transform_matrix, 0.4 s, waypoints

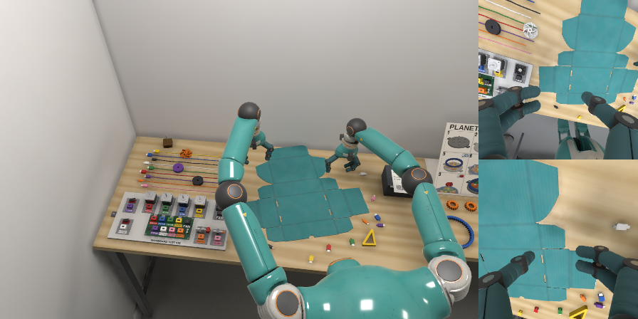R 647 -152 93, -1 13 -99, -2 -99 -13, 60, tips 0 -45 144, 12 32 132, -12 32 132. L 614 201 268, 0 -8 -100, -2 -100 8, 60, tips 0 45 144, 12 -32 133, -12 -32 133. Base. Camera -347 367 1406, 65 -7 -76, -15 -99 -3
right matrix: 1.000 -0.018 -0.013 0.647 -0.016 -0.991 0.134 -0.152 -0.016 -0.133 -0.991 0.093; gripper: 0.060; thumb: 0.000 -0.045 0.144; index: 0.012 0.032 0.132; middle: -0.012 0.032 0.132
left matrix: 1.000 -0.018 -0.003 0.614 -0.018 -0.997 -0.079 0.201 -0.002 0.079 -0.997 0.268; gripper: 0.060; thumb: 0.000 0.045 0.144; index: 0.012 -0.032 0.133; middle: -0.012 -0.032 0.133
base: 0.000 0.000 0.000

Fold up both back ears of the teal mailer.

right matrix: 1.000 -0.018 -0.014 0.647 -0.016 -0.991 0.133 -0.152 -0.016 -0.133 -0.991 0.081; gripper: 0.042; thumb: 0.000 -0.029 0.136; index: 0.012 0.027 0.130; middle: -0.012 0.027 0.130
left matrix: 1.000 -0.019 0.000 0.636 -0.019 -0.994 -0.106 0.173 0.002 0.106 -0.994 0.202; gripper: 0.043; thumb: 0.000 0.029 0.136; index: 0.012 -0.027 0.130; middle: -0.012 -0.027 0.130
